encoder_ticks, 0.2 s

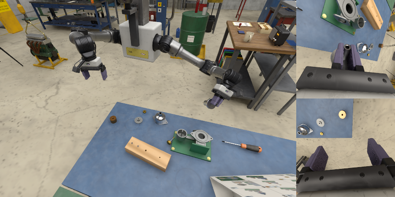R joints 108 5 -90 61 -75 95 42, 604 24 361, 4 7 -100, 26 -96 -5, 94. L joints -20 62 49 92 -89 80 9, 393 665 208, 66 -25 -71, 24 -82 52, 13. Torso joints 349. Base. Camera 1057 555 787, -65 -31 -69, -41 91 -2
3275,2110,1019,2744,1198,3131,2523,94,1817,2758,2609,3095,1035,2953,2150,13,349,0,0,2048

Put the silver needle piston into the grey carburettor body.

3275,2111,1019,2745,1198,3131,2523,94,1854,2714,2597,3122,1059,2901,2005,8,349,0,0,2048
